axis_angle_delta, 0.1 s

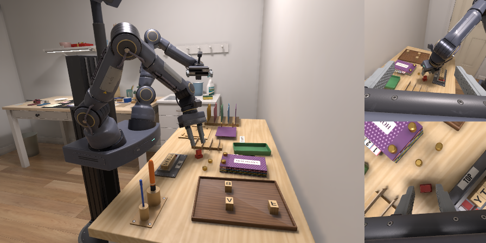R 466 -62 850, 33 -26 -91, -61 -79 0, 38. L 387 228 1102, 37 -92 -16, -93 -38 4, 110. Base. Camera 719 -820 1172, -37 88 -28, 93 38 -4

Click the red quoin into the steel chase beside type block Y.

right position: 0.0 0.1 -1.6; rotation: -0.21 0.51 0.83 0.1
left position: 0.0 0.0 0.0; rotation: 0.59 -0.80 -0.06 0.1
base: 0.0 0.0 0.0
